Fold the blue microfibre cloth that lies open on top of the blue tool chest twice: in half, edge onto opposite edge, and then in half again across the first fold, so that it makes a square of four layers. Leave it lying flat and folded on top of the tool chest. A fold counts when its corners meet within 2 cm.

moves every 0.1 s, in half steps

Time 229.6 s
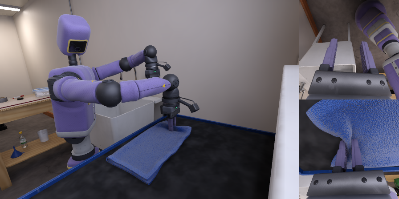C515 R520576397500600499443500418009e469529371 L504546454505600495424500435041e462513495

R486468487
R483456482
R479452480
R473450474
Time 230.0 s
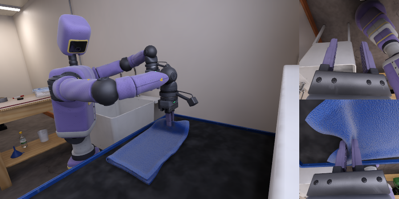C515 R517568393500600500443500418008e466526367 L504546454505600495424500435041e462513495

R468452465
R464456458
R462456455
R462456455
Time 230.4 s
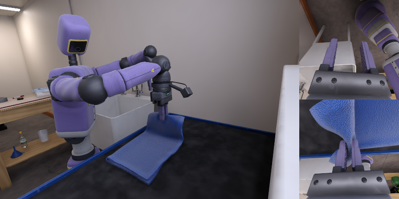C515 R510558383501600499443500418008e460523359 L504546454505600495424500435041e462513495

R463458456
R474472471
hold
hold
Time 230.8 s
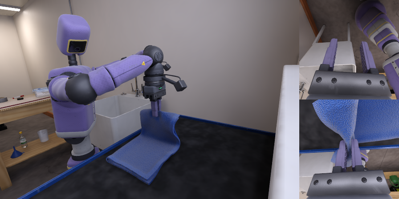C515 R506552377500600499443500418008e456521355 L504546454505600495424500435041e462513495

hold
hold
R496498500
hold
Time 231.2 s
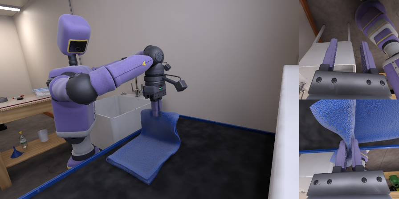C515 R506552377500600499443499418008e456521355 L504546454505600495424500435041e462513495

hold
hold
hold
hold
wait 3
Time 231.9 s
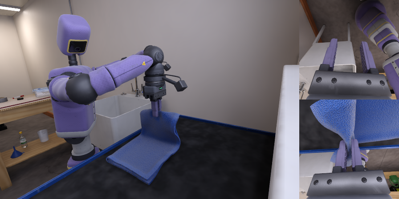C515 R506552377500600499443499418008e456521355 L504546454505600495424500435041e462513495

R487506485511504491500
R476514470522508483500
R471518461527510480500
R472518463527508480500
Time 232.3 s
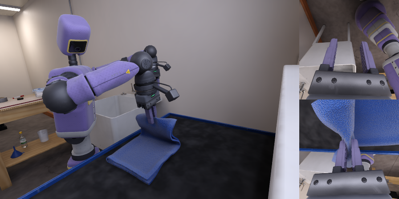C515 R501555370513598515440520422008e445524347 L504546454505600495424500435041e462513495

R473518465526508481500
R474520467526506481500
R474522467524504482500
R473524469522502483500
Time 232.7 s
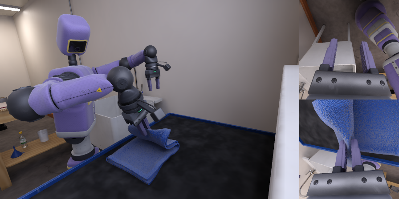C515 R496560362527591532442542430008e429526341 L504546454505600495424500435041e462513495

R473524469521500481500
R475524468523500480500
R475526468521500481500
R477524472520500482500
